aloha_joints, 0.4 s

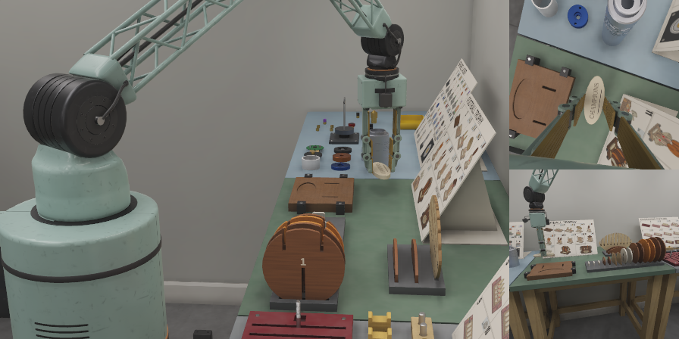R joints 37 58 75 0 47 -47, 794 -567 63, 0 0 -100, 18 -98 0, 47. Torso joints 230. Base. Camera -1321 -517 700, 95 13 -29, 13 -99 -3
[0.638, 1.013, 1.303, 0.000, 0.824, -0.818, 0.27, 0.230, 0.000, 0.000, 0.000]

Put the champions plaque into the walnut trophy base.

[0.625, 0.993, 1.347, -0.005, 0.809, -0.508, 0.21, 0.230, 0.000, 0.000, 0.000]
